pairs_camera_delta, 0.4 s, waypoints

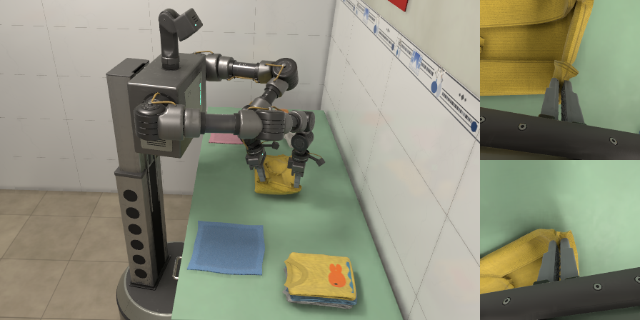R 233 98 1701, -3 85 53, -24 51 -83, 4. L 94 73 1726, 26 86 45, -24 50 -83, 6. Base. Camera 1838, 3 -85 -53

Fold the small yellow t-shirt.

R: position x=+3 y=-30 z=+0 rotation rx=-0.2 ry=+5.4 rz=+3.4 grip=-1 | L: position x=+5 y=-39 z=+13 rotation rx=+0.2 ry=+5.5 rz=+3.3 grip=-2 | base forward=+0 left=+0 turn_left=+0.0
